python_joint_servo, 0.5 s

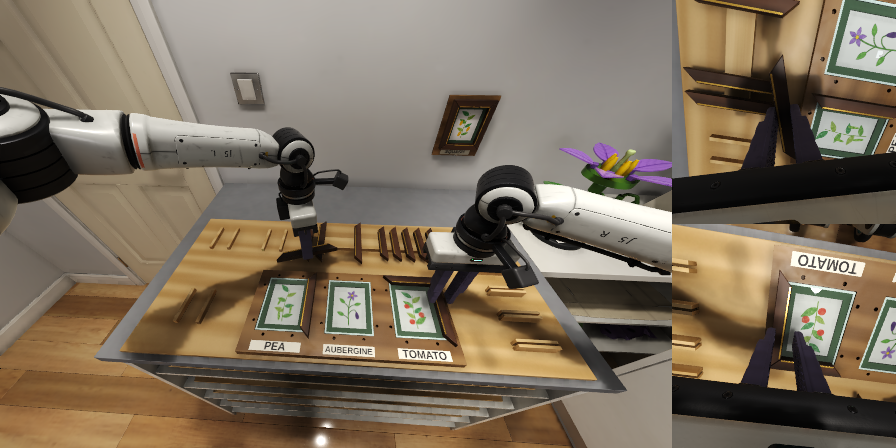R joints 80 51 -82 117 -96 93 66, 403 -206 70, 1 0 -100, 1 100 0, 25. L joints 103 20 -112 83 -76 74 -14, 511 92 75, 1 -1 -100, -96 -29 -1, 19. Torso joints 386. Base. Head 3 43. Camera 152 3 500, 73 3 -68, 4 -100 0
right.servo_j([1.392, 0.886, -1.431, 2.035, -1.678, 1.623, 1.152])
right.gripper.move(0.025)
left.servo_j([1.795, 0.355, -1.954, 1.454, -1.324, 1.291, -0.246])
left.gripper.move(0.019)
torso.move(0.386)
base.move(0.000, 0.000, 0.000)
head.move(0.044, 0.751)

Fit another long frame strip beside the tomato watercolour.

right.servo_j([1.445, 0.543, -1.435, 1.628, -1.681, 1.650, 1.086])
left.servo_j([1.825, 0.535, -1.951, 1.720, -1.383, 1.294, -0.948])
left.gripper.move(0.008)
